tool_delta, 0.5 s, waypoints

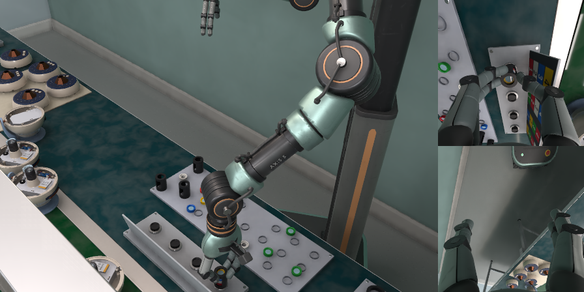R -20 627 1511, 0 100 0, -23 0 -97, 126, tips 0 -75 146, 12 74 147, -12 74 147. L 10 838 639, 1 100 0, -79 1 -61, 17, tips 0 17 145, 12 -13 145, -12 -22 146. Base. Camera 893, 0 61 79, 100 -1 0

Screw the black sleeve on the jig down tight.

R500499500500500500500 L500500499500500499484t500478490i500511496m500519493
